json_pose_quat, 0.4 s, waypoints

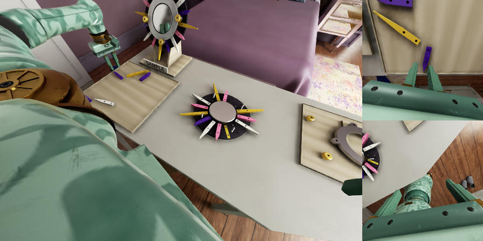R 383 -155 256, 0 0 -100, 0 -100 0, 110. L 336 712 59, 0 -1 -100, -100 -5 1, 24. Base. Head 48 57. Camera 192 52 455, 36 40 -84, 74 -67 0
{"right": {"position": [0.383, -0.155, 0.256], "rotation": [0.000, 1.000, 0.000, -0.001], "gripper": 0.110}, "left": {"position": [0.336, 0.712, 0.059], "rotation": [0.004, 0.725, -0.688, 0.000], "gripper": 0.024}, "base": [0.000, 0.000, 0.000], "head": [0.835, 0.996]}

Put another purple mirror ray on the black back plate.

{"left": {"position": [0.330, 0.722, 0.054], "rotation": [0.001, 0.737, -0.676, -0.001]}}
